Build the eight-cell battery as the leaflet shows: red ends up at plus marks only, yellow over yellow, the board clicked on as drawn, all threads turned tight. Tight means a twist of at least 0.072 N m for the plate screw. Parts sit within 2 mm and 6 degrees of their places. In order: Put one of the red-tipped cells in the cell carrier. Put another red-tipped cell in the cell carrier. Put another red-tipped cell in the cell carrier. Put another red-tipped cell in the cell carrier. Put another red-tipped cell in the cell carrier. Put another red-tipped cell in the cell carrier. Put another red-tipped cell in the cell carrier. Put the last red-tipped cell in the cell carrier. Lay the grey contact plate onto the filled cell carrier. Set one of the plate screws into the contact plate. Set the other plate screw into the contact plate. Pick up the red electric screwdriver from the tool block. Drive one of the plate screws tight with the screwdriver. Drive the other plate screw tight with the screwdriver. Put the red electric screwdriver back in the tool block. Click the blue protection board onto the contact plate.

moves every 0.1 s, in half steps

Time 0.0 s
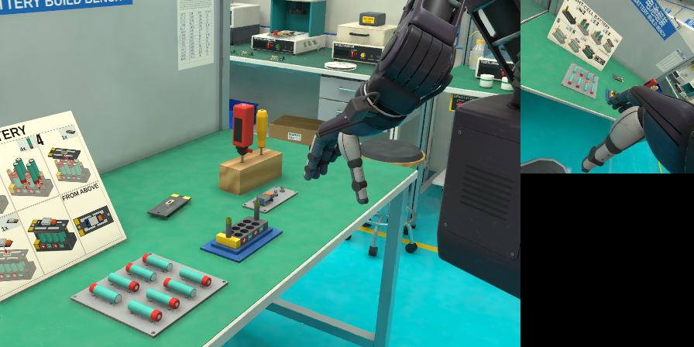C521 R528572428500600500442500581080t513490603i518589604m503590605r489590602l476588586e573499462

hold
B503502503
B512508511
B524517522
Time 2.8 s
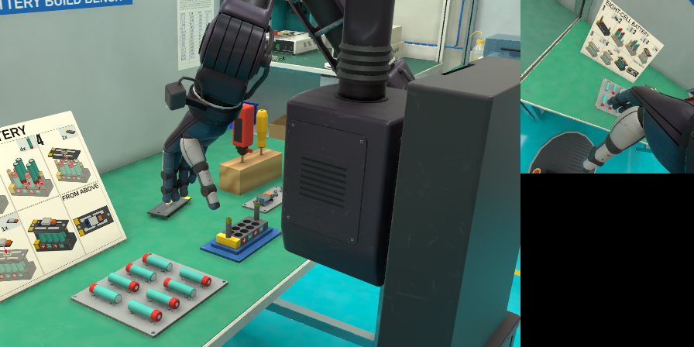C521 R482575419513596474440528575080t513490603i518589604m503590605r489590602l476588586e511498470

R530504485446556465500e502502549
R527494477439566461500e505504554
R520482471434576457500e505506561
R506468468431588454500e506510565
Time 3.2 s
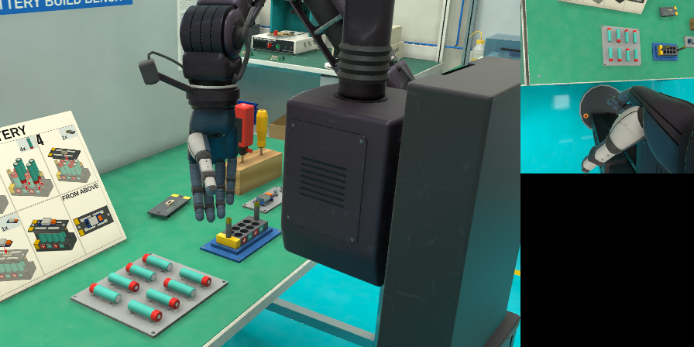C521 R487572412512570429493572569080t513490603i518589604m503590605r489590602l476588586e512499480

R487454470429598449500e508514570
R463442479426608444500e511518573
R438436496426614439500e512522576
R415436520427620433500e514526577
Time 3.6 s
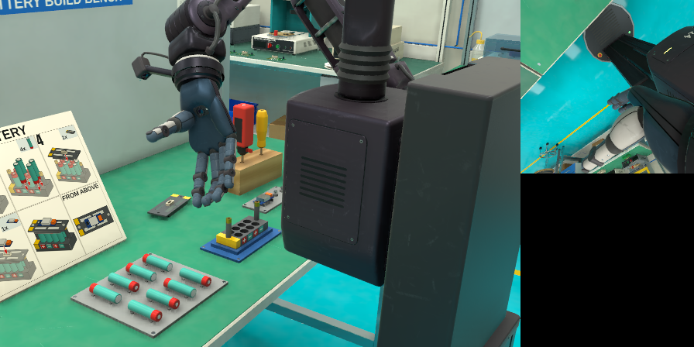C521 R477559408465529411559581504080t513490603i518589604m503590605r489590602l476588586e514502495

R397444550429624428500e519530576
R389462579433624425500e522532573
R391484605435622423500e523534569
R401508625438618420500e524536567
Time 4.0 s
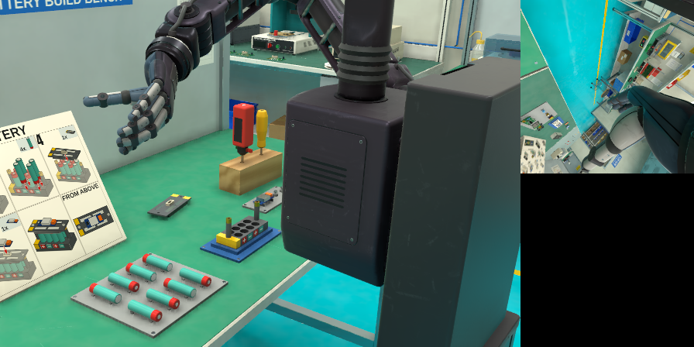C521 R453552428416530455553526419080t513490603i518589604m503590605r489590602l476588586e518508509

R417532639441614419500e525536563
R440552640444606422500
R464568638450600424500
R488576625455588428500e528532543
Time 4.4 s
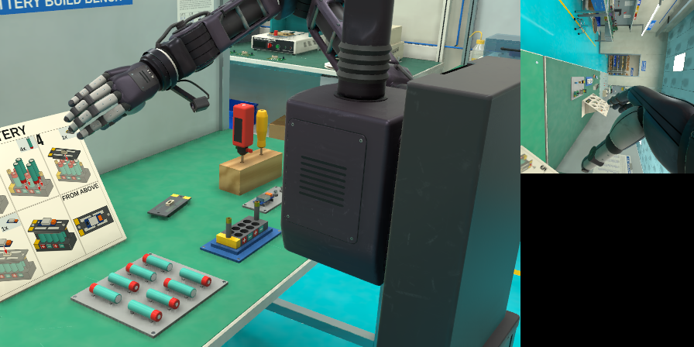C521 R442565458427568497483478404080t513490603i518589604m503590605r489590602l476588586e523515521

R507576606461578434500e525530538
R519572587467566440500e521528530
R525564570473556449500e519522525
R526552549478544459500e515516518
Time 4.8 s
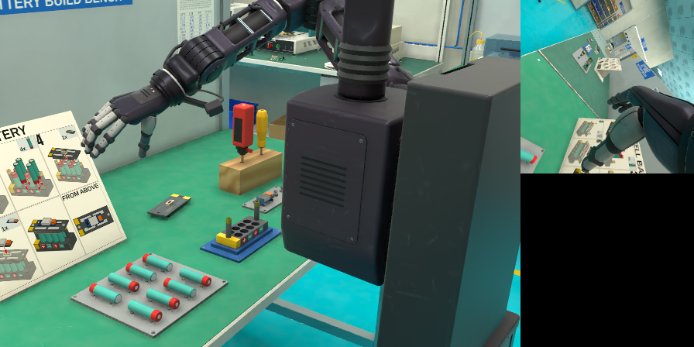C521 R447580476461592504434475429080t513490603i518589604m503590605r489590602l476588586e528521528

R521536532485530470500e511512512
R515522518492518480500e506508506
R506510506496508492500e503502503
hold
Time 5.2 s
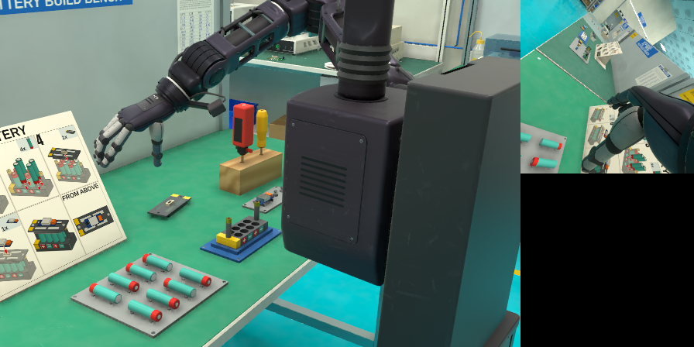C521 R450584480472596502424479439080t513490603i518589604m503590605r489590602l476588586e530523530

R499500496500500500500
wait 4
R499498496
hold
R499498496
hold
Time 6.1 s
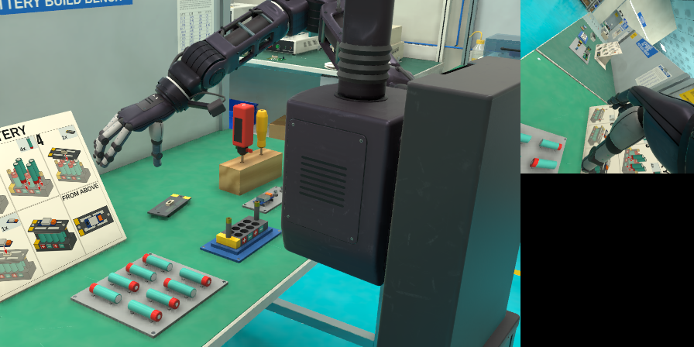C521 R450584479472596502424479439080t513490603i518589604m503590605r489590602l476588586e529523530

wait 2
Rm500498500
Ri498500500m500483498r500489501l500497502
Ri496500500m500460486r500467495l501480506
Ri496500500m501452466r501448474l505453495
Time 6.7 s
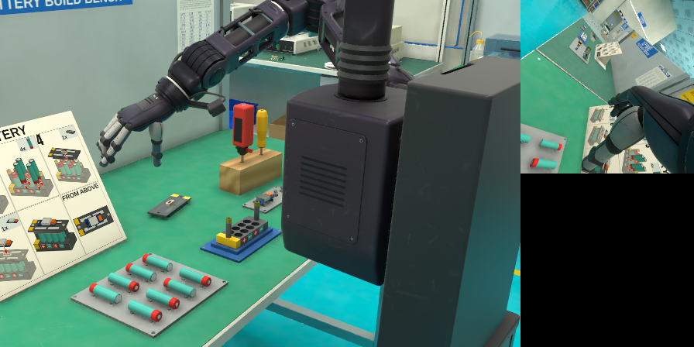C521 R450584479472596502424479439072t513490603i515589604m503560598r489567601l477575591e529523530

Ri497500500m502466461r502458457l506449471
Rm502486472r502477462l504467461
Rr500496479l501491470
Rm500500496r500499495l500500489
